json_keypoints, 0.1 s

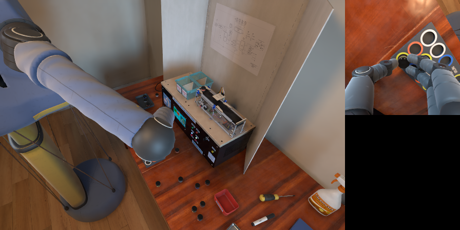R 449 -470 54, 1 0 -100, -62 79 0, 18, tips 0 -21 176, 15 20 178, -15 19 178. Base. Camera 91 -1060 1077, 43 56 -71, 80 -60 1
{"arm": {"points": [448.5, -470.2, 173.9, 461.2, -484.7, 54.0, 437.8, -454.9, 53.9], "thumb": [0.0, -21.0, 176.0], "index": [15.2, 19.7, 177.6], "middle": [-15.2, 19.2, 177.9]}, "base": [0.0, 0.0, 0.000]}

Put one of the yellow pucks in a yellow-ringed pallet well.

{"arm": {"points": [449.0, -469.8, 168.4, 457.2, -478.5, 48.4, 443.0, -460.3, 48.3], "thumb": [0.0, -14.7, 173.8], "index": [15.2, 14.3, 175.7], "middle": [-15.2, 14.5, 176.5]}, "base": [0.1, 0.2, 0.000]}
